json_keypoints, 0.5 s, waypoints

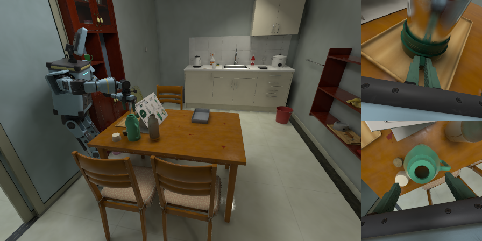R 511 -402 1028, 1 1 -100, 80 -60 0, 90. L 479 131 774, 4 -88 -47, -100 -5 0, 11. Base. Camera 728 -1796 1564, 13 89 -44, 99 -16 -3
{"right": {"points": [509.8, -402.6, 1147.7, 467.0, -368.5, 1027.5, 555.2, -434.6, 1027.9]}, "left": {"points": [474.1, 237.1, 829.9, 463.8, 130.3, 774.1, 494.9, 131.8, 774.2]}, "base": [0.0, 0.0, 0.000]}

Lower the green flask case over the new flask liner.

{"right": {"points": [514.4, -400.1, 1087.3, 470.5, -367.1, 967.2, 558.7, -433.2, 967.3]}, "left": {"points": [474.2, 237.1, 830.0, 469.4, 130.5, 774.1, 489.6, 131.5, 774.2]}}
